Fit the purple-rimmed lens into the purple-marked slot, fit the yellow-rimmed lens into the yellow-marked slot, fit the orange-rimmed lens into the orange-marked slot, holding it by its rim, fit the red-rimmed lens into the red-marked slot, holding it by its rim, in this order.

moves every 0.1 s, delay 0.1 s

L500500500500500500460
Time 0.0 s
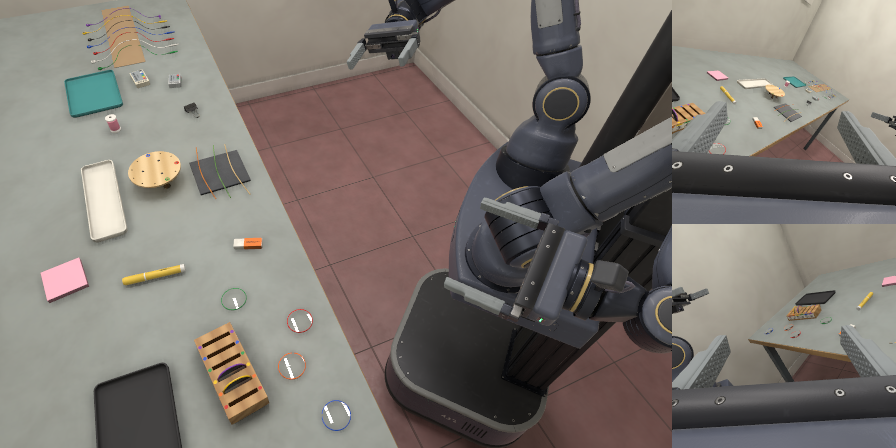C551 R521632468458507409415533541110e601577502 L542618341415507552547465581110e634581368

L492502498499500497460
L480507496497500493460
L466514494496500488500
L456520492495499485460
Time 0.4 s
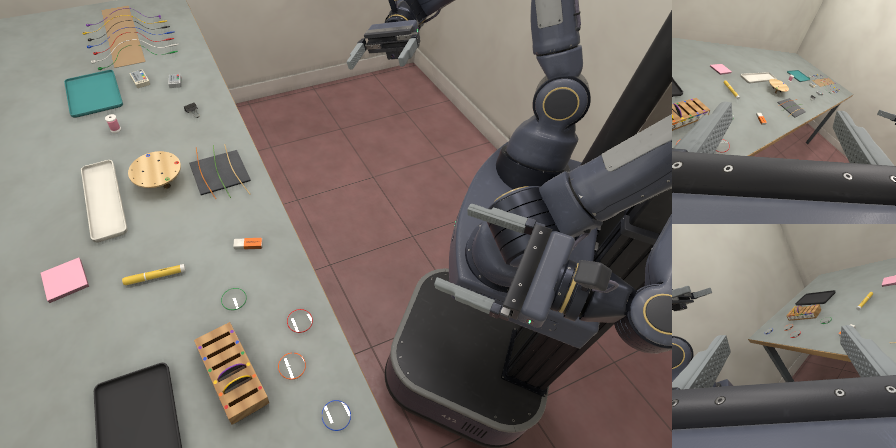C551 R521632469458507409415533542110e601577502 L534621340416517552544464582086e627577364

L452524491495498483460
R501499499 L451527491495496482460
L452529492496495483460
L453530492496493484471
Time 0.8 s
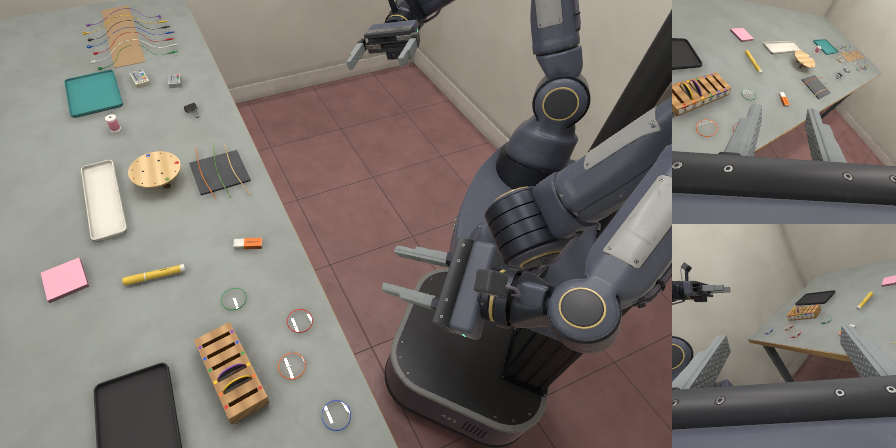C551 R521632468458507409415533542110e601577502 L514632337421540547531460586028e609569355

L454531491496491485500
L454533491496489485500
L456533491495487487500
L457533492494485488500
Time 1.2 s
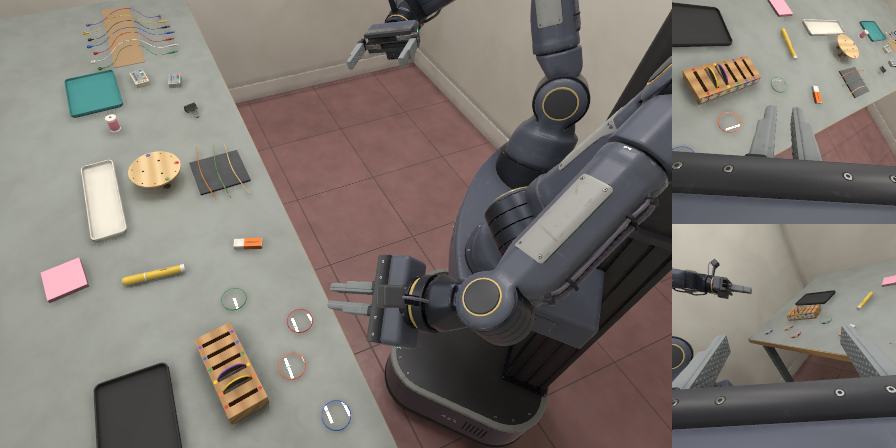C551 R521632468458507409415533542110e601577502 L494646333427559533510461591014e590566350

L459532492493484490500
L461532493492484491500
L464530493491484493500
L467530493490483493500
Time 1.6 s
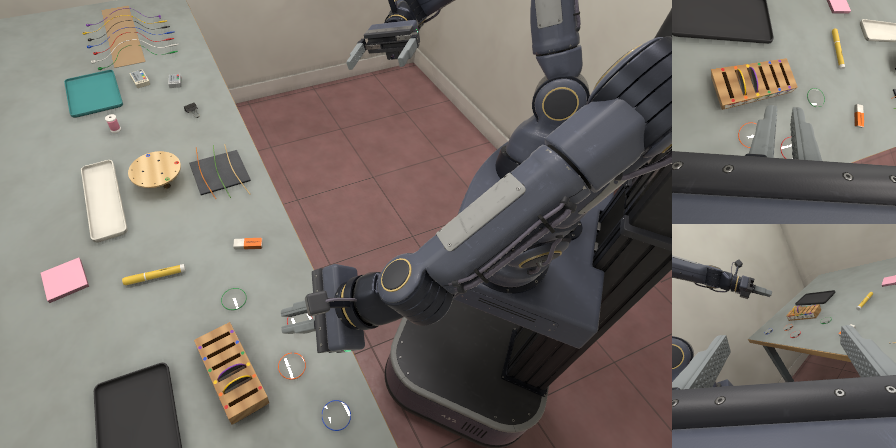C551 R521632468458507409415533542110e601577502 L477659331431571511485471595014e574567345

L474525494491486494500
L480518496493489497500
L484514497495491498500
L487513498495492498500
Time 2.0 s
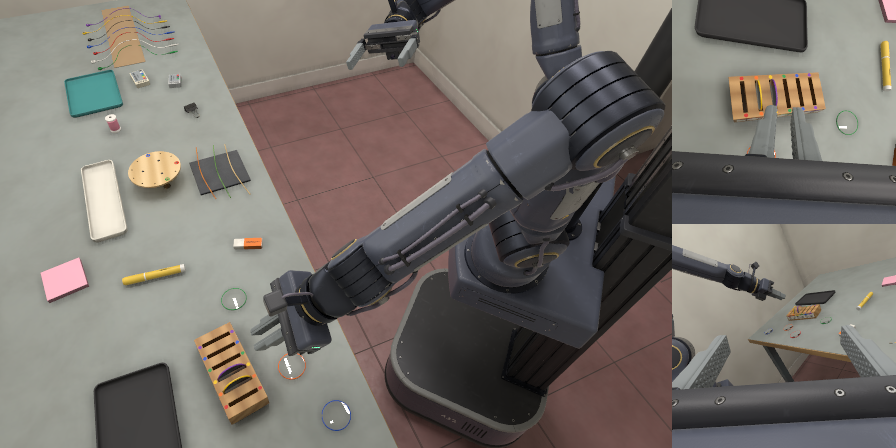C551 R521632468458507409415533542110e601577502 L468669329435576492468482593014e561569345

L485515498494492498500
L481522497492489497500
L480525495490488496500
L485522497491490496500
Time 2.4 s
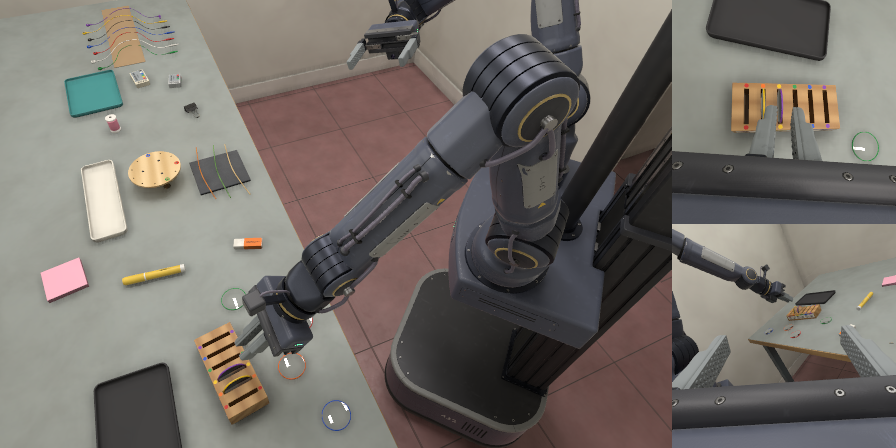C551 R521632468458507409415533542110e601577502 L460677328441577475455494589014e542572362

L492515498493493498500
L498508499497496499500
hold
hold
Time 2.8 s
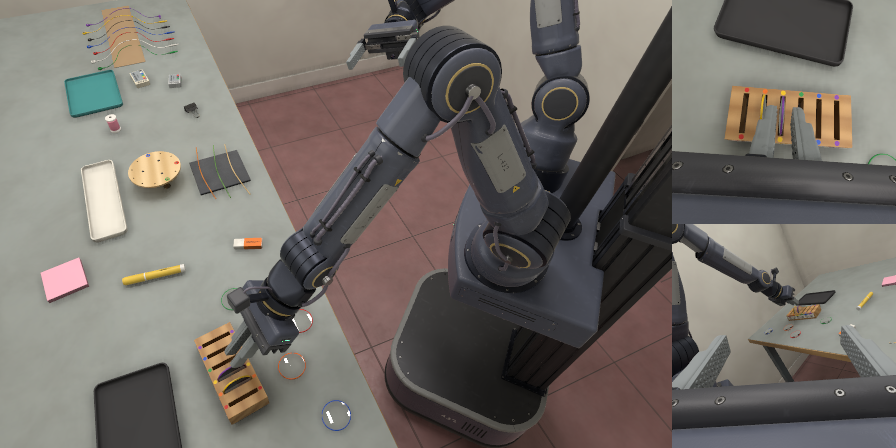C551 R521632468458507409415533542110e601576501 L458681327445577467449500586014e534576372

hold
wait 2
L502499500
hold
hold
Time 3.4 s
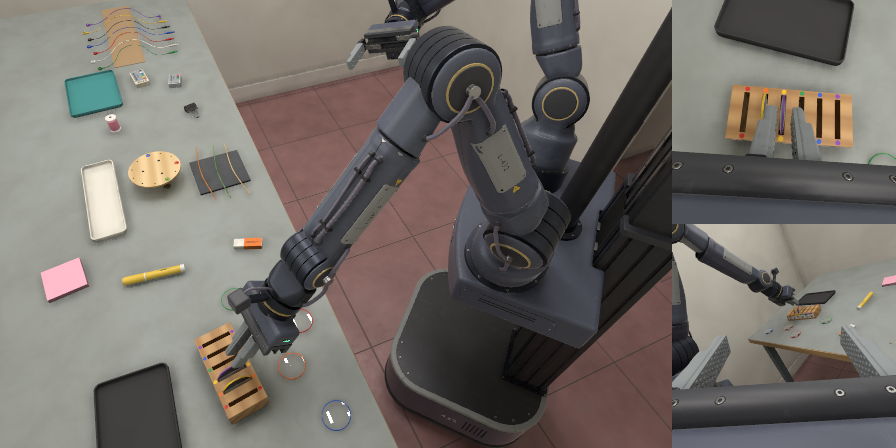C551 R521632468458507409415533541110e601577501 L458681327445577467449500586014e534576372

L501499500
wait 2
L501505500
L501512500
L501516500
L501515500e491507489
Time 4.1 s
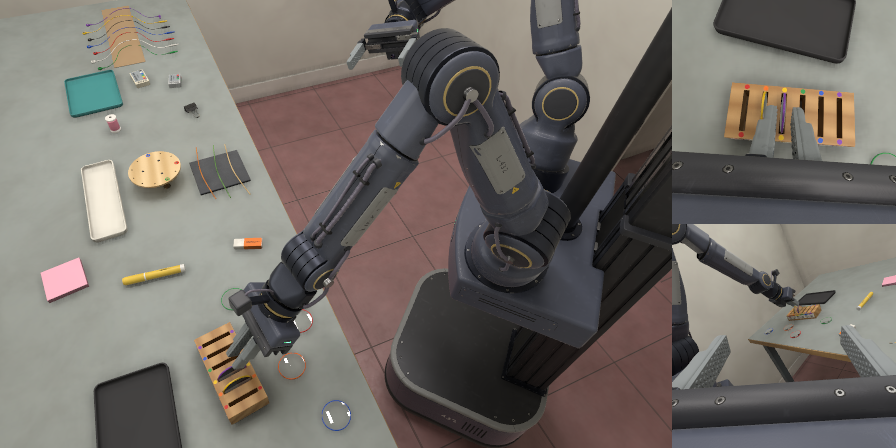C551 R521632468458507409415533542110e601577501 L458685327445577467449500586014e532578370

L501512500e493505489
L501509500e494504491
L501505500
hold
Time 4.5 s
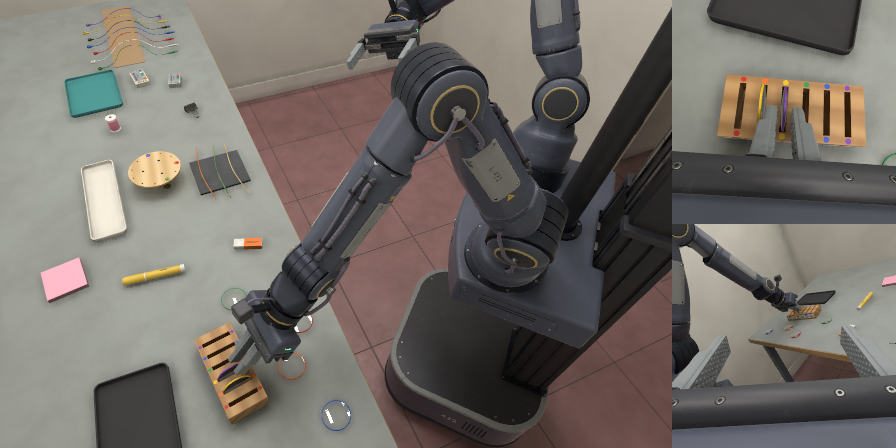C551 R521632468458507409415533542110e601576502 L458689327445577467449500586014e530579367

hold
hold
L501499500500500500486
hold
hold
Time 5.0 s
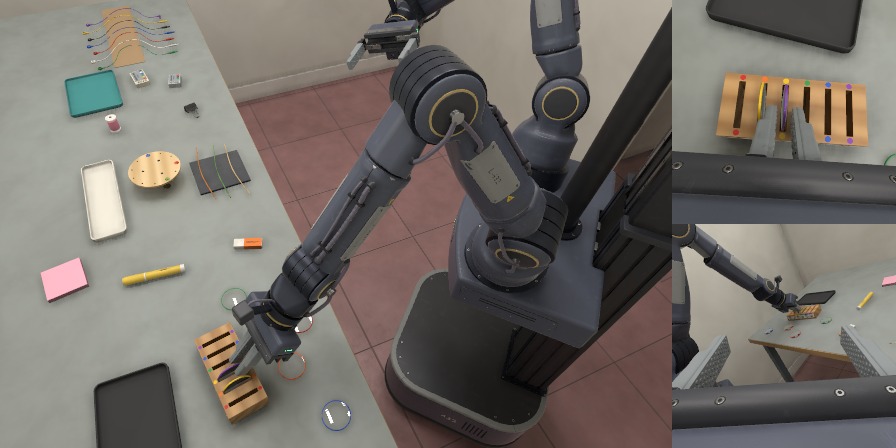C551 R521632468458507409415533542110e601576502 L459690327445577467449500586014e530580366

hold
hold
L500498500
L500495500
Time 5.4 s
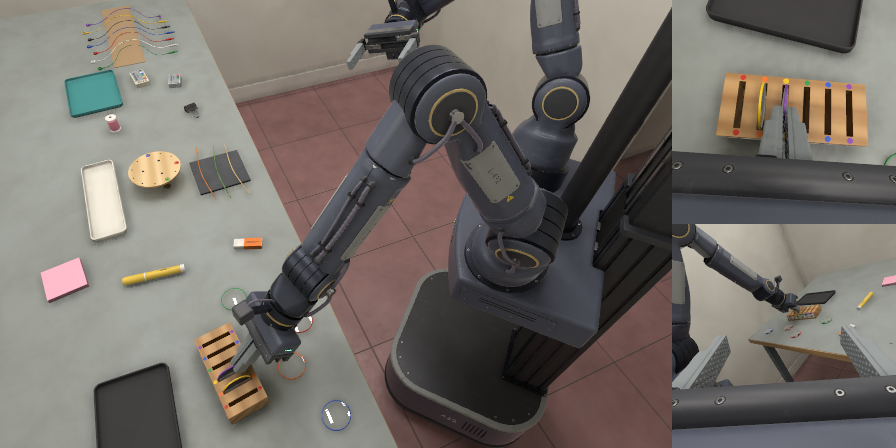C551 R521632468458507409415533541110e601576502 L459690327445577467449500586003e530580366

L501490500
L501485500
L501481500
L499481503
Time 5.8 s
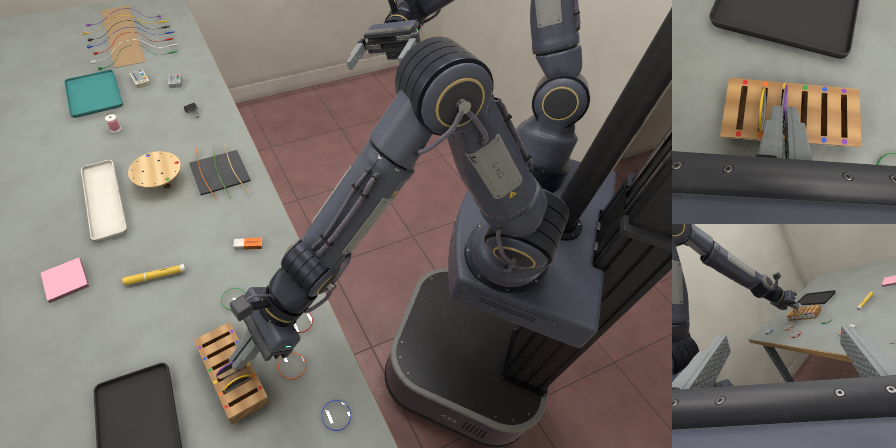C551 R521632468458507409415533541110e601576502 L458685327445577467449500586003e533577370

L494483512
L488488521e496508546
L483493530e491516558
L482498532e491520554
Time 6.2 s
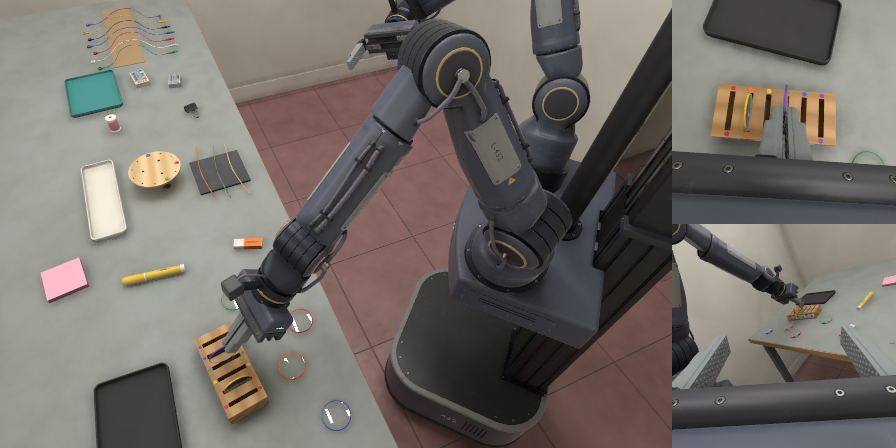C551 R521632468458507409415533542110e601577502 L454680335445577467449500586003e532580386

L486503525e491520540
L491506515e493515524
L496504506e496508510
Le498502503
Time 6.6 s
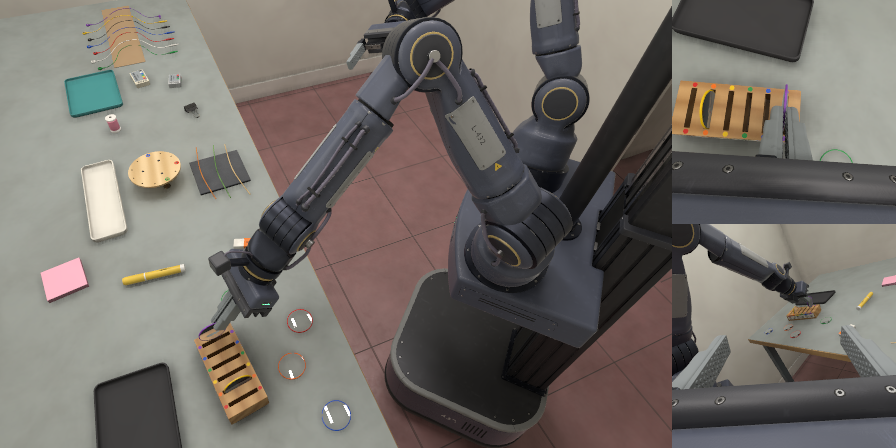C551 R521632468458507409415533542110e601577501 L449681343445577467449500586003e530586398

hold
hold
L501506500
L501512500
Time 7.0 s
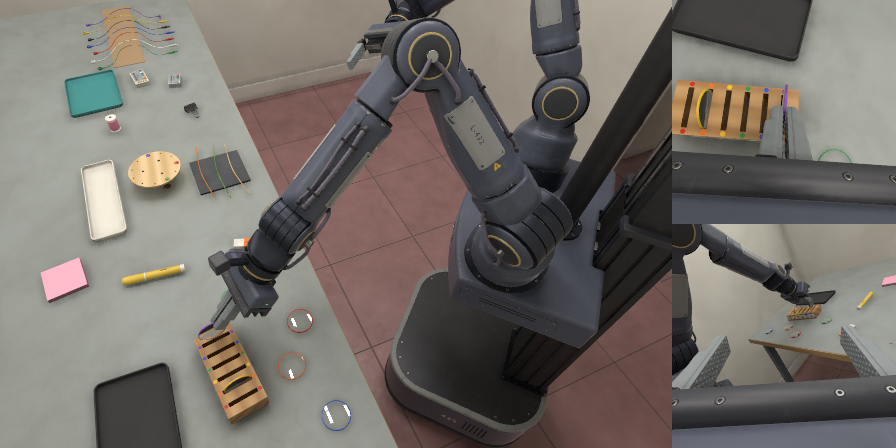C551 R521632468458507409415533541110e601576502 L449681343445577467449500586003e529585398

L501515499
L502515499
L502513500
L501510500
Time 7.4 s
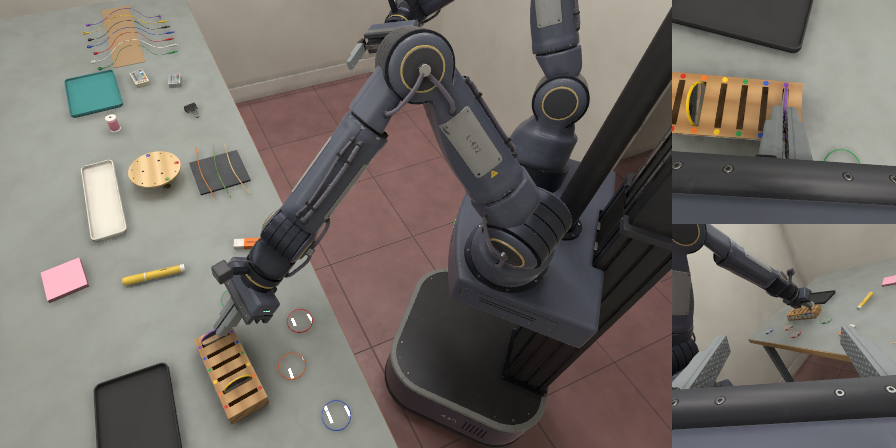C551 R521632468458507409415533542110e601576502 L449688343445577467449500586003e527586392

hold
hold
hold
L501500500500500500511
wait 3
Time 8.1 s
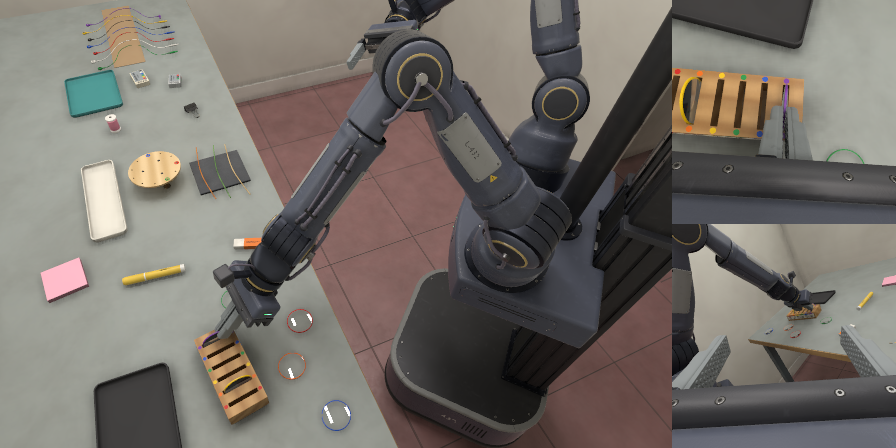C551 R521632468458507409415533541110e601576502 L449690343445577467449500586003e525585389

hold
hold
L501494500
L501485500
